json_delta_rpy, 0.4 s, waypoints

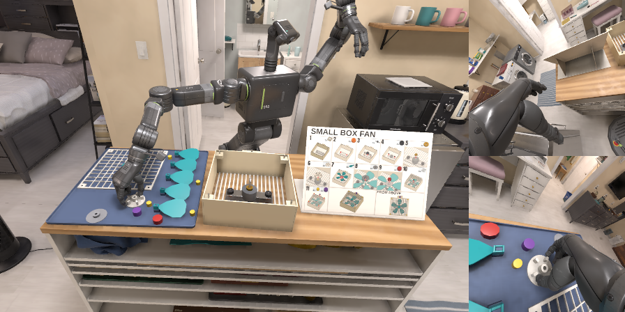R 391 -733 25, 0 0 -100, 50 -87 0, 29, tips 15 16 125, 15 77 125, 6 44 74, -10 40 66, -21 39 60. L 262 239 442, 0 0 -100, -100 0 0, 96, tips 15 12 123, 21 -106 124, 4 -106 125, -13 -107 122, -28 -104 102. Base. Camera 1128 -680 640, -76 35 -55, 40 92 3

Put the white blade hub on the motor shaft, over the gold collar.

{"right": {"position": {"x": -0.1, "y": 0.2, "z": -2.8}, "grip": 0.23, "thumb": {"thumb_x": -0.6, "thumb_y": 5.0, "thumb_z": 0.0}, "index": {"index_x": 0.0, "index_y": -5.0, "index_z": 0.0}, "middle": {"middle_x": 0.0, "middle_y": 0.0, "middle_z": 0.3}, "ring": {"ring_x": 0.0, "ring_y": 0.0, "ring_z": 0.3}, "little": {"little_x": 0.1, "little_y": 0.2, "little_z": -0.7}}, "left": {"position": {"x": -0.1, "y": 0.0, "z": 0.0}}}
